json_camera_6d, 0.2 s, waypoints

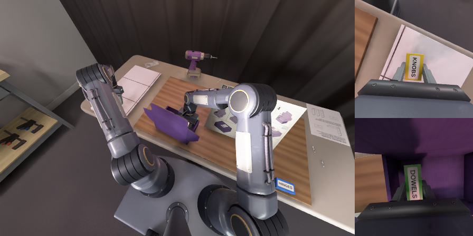R 49 55 780, -13 70 70, -87 -42 27, 42. L -418 -110 874, -3 73 68, -100 -8 5, 42. Base. Camera 761, 0 -53 -85
{"right": {"position": [0.049, 0.055, 0.780], "rotation": [-0.483, 0.575, -0.660, -0.867, -0.422, 0.267], "gripper": 0.042}, "left": {"position": [-0.418, -0.110, 0.874], "rotation": [-0.093, 0.680, -0.727, -0.995, -0.084, 0.050], "gripper": 0.042}, "base": [0.000, 0.000, 0.000]}

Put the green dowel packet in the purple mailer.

{"right": {"position": [0.049, 0.069, 0.802], "rotation": [-0.482, 0.578, -0.659, -0.867, -0.425, 0.260], "gripper": 0.040}, "left": {"position": [-0.418, -0.110, 0.874], "rotation": [-0.093, 0.681, -0.726, -0.995, -0.084, 0.049], "gripper": 0.041}, "base": [0.000, 0.000, 0.000]}
